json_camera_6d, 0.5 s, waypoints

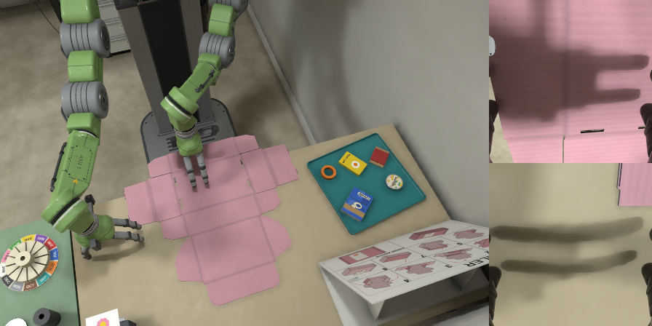R -362 215 1036, 10 45 89, 95 -32 6, 126, tips 18 -74 147, 18 74 147, -18 74 147, -18 -74 147. L -154 -1 1157, 4 58 81, 30 77 -56, 126, tips 19 74 146, 18 -74 147, -18 -74 147, -18 74 147. Base. Camera 1826, 1 -48 -88
{"right": {"position": [-0.362, 0.215, 1.036], "rotation": [-0.306, -0.838, 0.452, 0.947, -0.316, 0.056], "gripper": 0.126, "thumb": [0.018, -0.074, 0.147], "index": [0.018, 0.074, 0.147], "middle": [-0.018, 0.074, 0.147], "ring": [-0.018, -0.074, 0.147]}, "left": {"position": [-0.154, -0.001, 1.157], "rotation": [0.953, -0.266, 0.148, 0.302, 0.771, -0.561], "gripper": 0.126, "thumb": [0.019, 0.074, 0.146], "index": [0.018, -0.074, 0.147], "middle": [-0.018, -0.074, 0.147], "ring": [-0.018, 0.074, 0.147]}, "base": [0.000, 0.000, 0.000]}

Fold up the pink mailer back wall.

{"right": {"position": [-0.360, 0.214, 1.035], "rotation": [-0.305, -0.836, 0.456, 0.948, -0.312, 0.060], "gripper": 0.126, "thumb": [0.019, -0.074, 0.147], "index": [0.018, 0.074, 0.147], "middle": [-0.018, 0.074, 0.147], "ring": [-0.018, -0.074, 0.147]}, "left": {"position": [-0.153, -0.001, 1.157], "rotation": [0.952, -0.265, 0.154, 0.305, 0.770, -0.560], "gripper": 0.126, "thumb": [0.019, 0.073, 0.146], "index": [0.018, -0.074, 0.147], "middle": [-0.018, -0.074, 0.147], "ring": [-0.018, 0.074, 0.147]}, "base": [0.000, 0.000, 0.000]}
